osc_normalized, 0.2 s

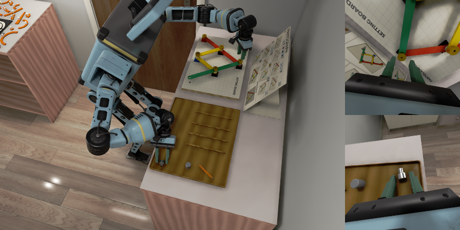R 379 -493 21, 9 -64 -76, -99 -16 1, 34. L 629 209 112, 0 0 -100, -54 84 0, 37. Base. Camera 652 -1076 1239, -20 56 -80, 96 28 -4

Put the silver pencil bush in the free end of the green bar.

[0.000, 0.000, 0.000, 0.000, 0.000, 0.000, 0.70, 0.000, 0.000, 0.000, 0.000, 0.000, 0.000, 0.33, 0.000, 0.000, 0.000]
